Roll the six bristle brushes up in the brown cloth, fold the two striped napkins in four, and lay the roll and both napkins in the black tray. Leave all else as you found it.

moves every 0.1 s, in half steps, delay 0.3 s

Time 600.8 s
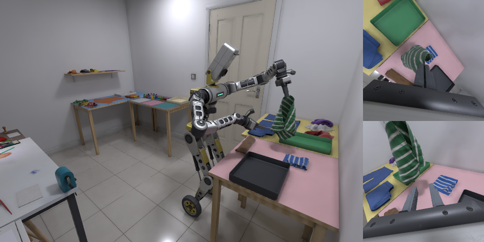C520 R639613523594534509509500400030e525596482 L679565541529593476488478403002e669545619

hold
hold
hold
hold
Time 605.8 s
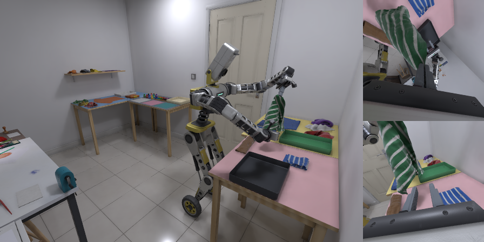C520 R649615507573521566567500426030e551562481 L670565547455571445507442419002e674565635

hold
hold
hold
hold
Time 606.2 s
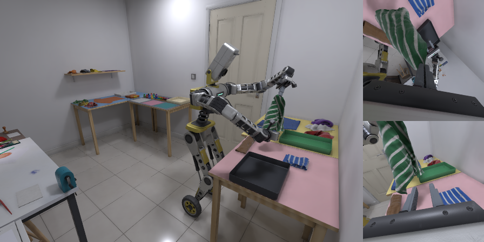C520 R649615507573521566567500426030e551562481 L670565547455571445507442419002e674565635

hold
hold
hold
hold
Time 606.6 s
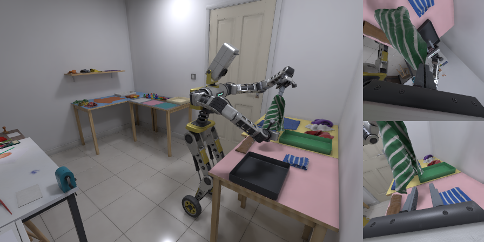C520 R649615507573521566567500426030e551562481 L670565547455571445507442419002e674565635

hold
hold
hold
hold
